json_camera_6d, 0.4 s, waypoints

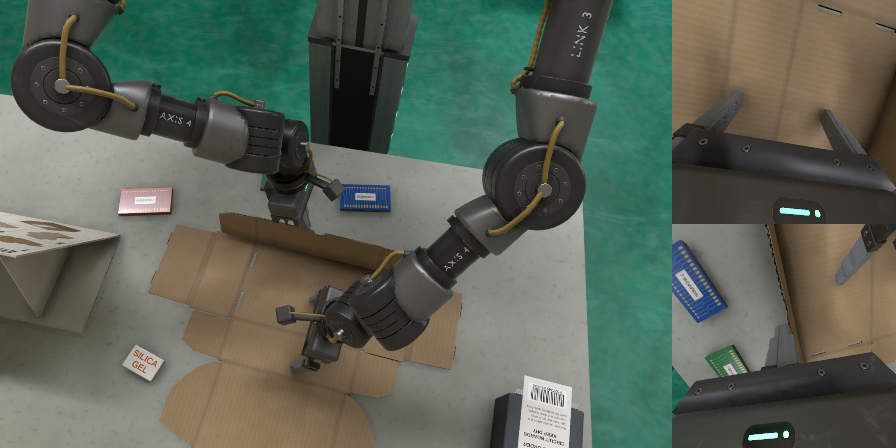R -58 0 960, 13 59 80, -25 80 -55, 0. L -51 190 932, -40 30 86, 25 -87 42, 109. Base. Camera 943, 3 -43 -90
{"right": {"position": [-0.058, 0.000, 0.960], "rotation": [0.960, 0.124, -0.251, -0.247, 0.797, -0.551], "gripper": 0.000}, "left": {"position": [-0.051, 0.190, 0.932], "rotation": [-0.882, -0.384, -0.273, 0.249, -0.872, 0.421], "gripper": 0.109}, "base": [0.000, 0.000, 0.000]}

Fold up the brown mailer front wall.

{"right": {"position": [-0.073, 0.051, 0.949], "rotation": [0.927, 0.104, -0.360, -0.252, 0.884, -0.395], "gripper": 0.000}, "left": {"position": [-0.050, 0.191, 0.943], "rotation": [-0.883, -0.387, -0.264, 0.255, -0.871, 0.420], "gripper": 0.110}, "base": [0.000, 0.000, 0.000]}
